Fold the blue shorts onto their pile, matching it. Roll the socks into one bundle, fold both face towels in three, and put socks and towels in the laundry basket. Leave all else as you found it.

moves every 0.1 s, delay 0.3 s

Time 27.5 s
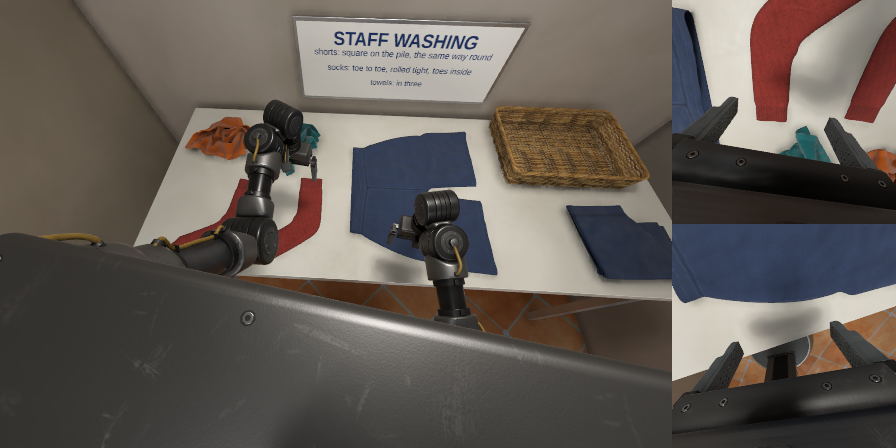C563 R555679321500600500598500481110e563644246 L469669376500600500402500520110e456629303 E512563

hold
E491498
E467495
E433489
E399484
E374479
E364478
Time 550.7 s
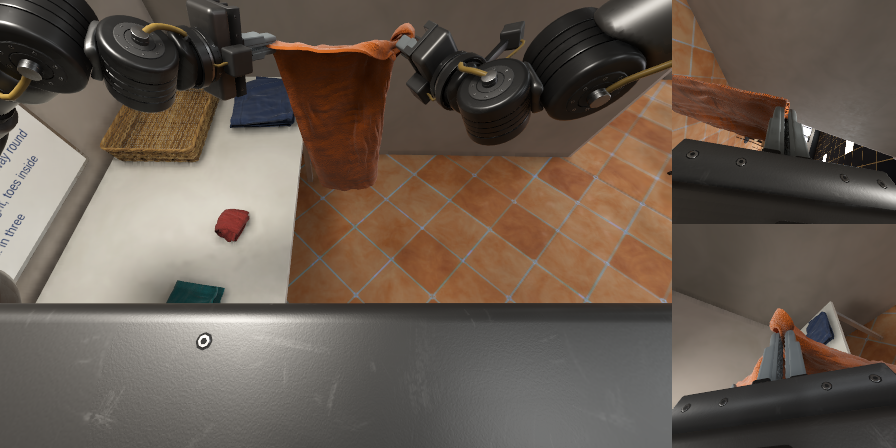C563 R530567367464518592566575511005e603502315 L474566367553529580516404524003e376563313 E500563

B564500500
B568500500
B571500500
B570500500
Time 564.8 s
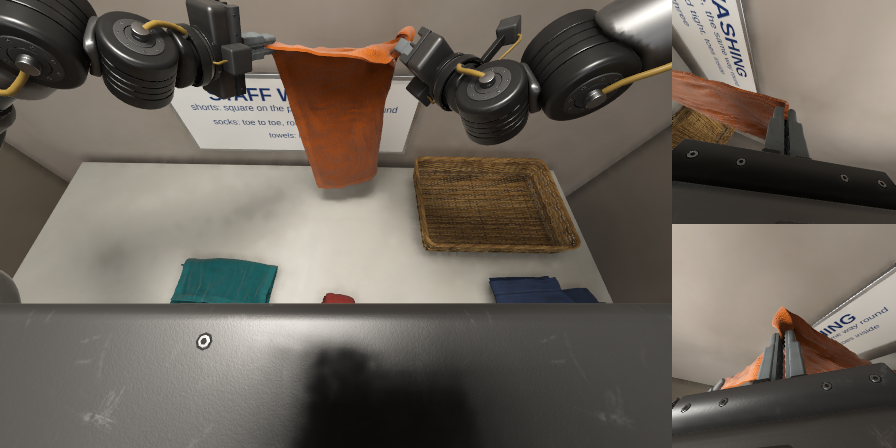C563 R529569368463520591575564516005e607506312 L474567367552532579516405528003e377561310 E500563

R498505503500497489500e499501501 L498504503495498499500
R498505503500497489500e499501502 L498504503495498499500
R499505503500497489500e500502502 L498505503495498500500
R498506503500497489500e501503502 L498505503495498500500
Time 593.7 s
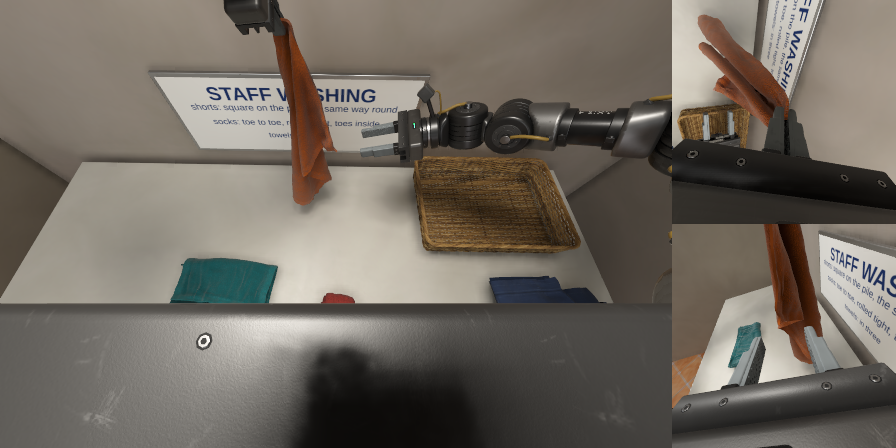C563 R515615357406533510512502599050e626563313 L478562369514582556499443582003e411498311 E500563

R490497491500508497500
R491498493500508498500
R491499495500509498500
R491500497501509498500
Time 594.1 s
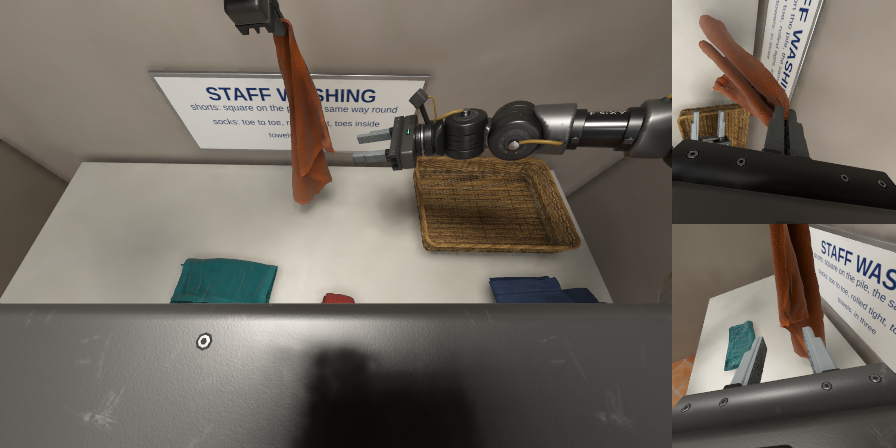C563 R512614352410539521523501597046e626561313 L478562369514582556499444583003e411498311 E500563

R491500499501508499500
R491501500501508500500
R491502502501508500500
R491503503501508500500e491506506
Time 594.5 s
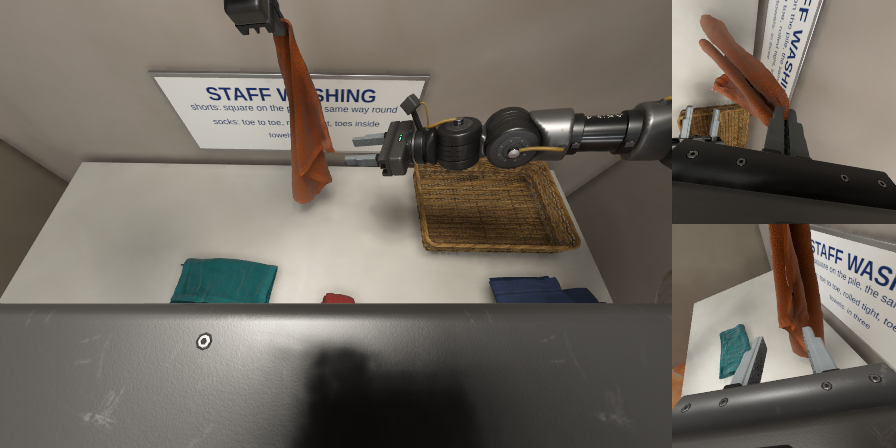C563 R508614351414541532534500594046e624563314 L478562369514582556499444583003e411498311 E500563

R492504505501507501500e490507506
R492505506501507501500
R491506508501506501500
R492505509501506501500
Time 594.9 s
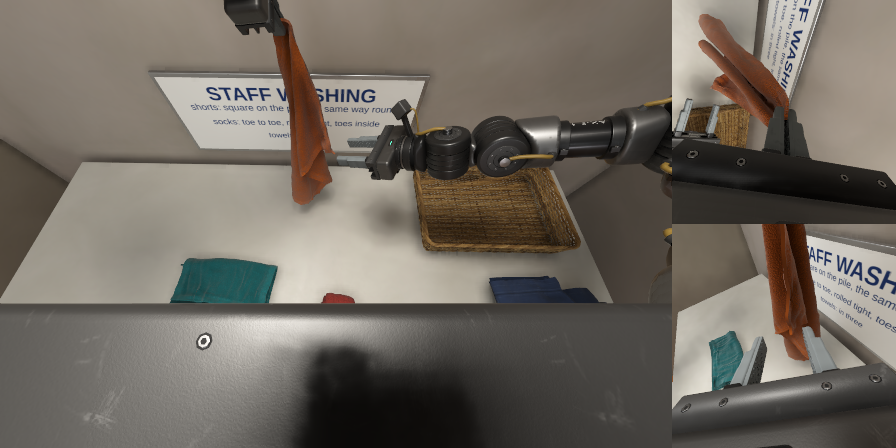C563 R505615352418540541544499590046e621565316 L478562369514582556499443582003e411498311 E500563

R495504507
hold
hold
hold
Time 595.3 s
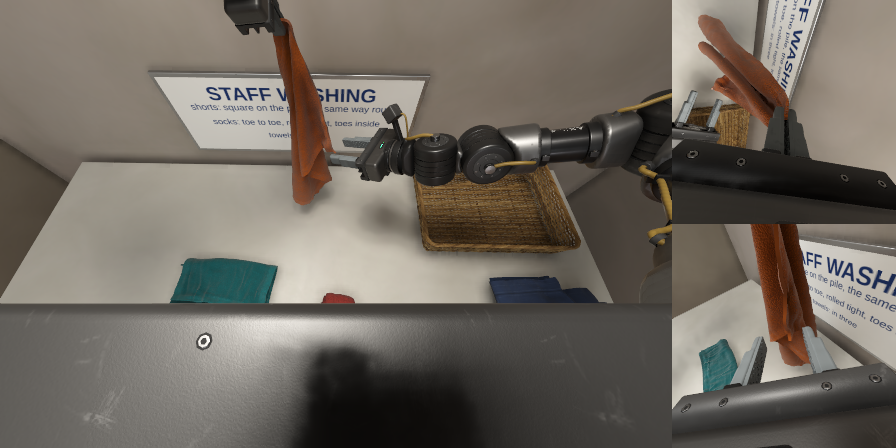C563 R502617355421539548551498586046e617569317 L478562369514582556499444583003e411498311 E500563

hold
hold
hold
hold
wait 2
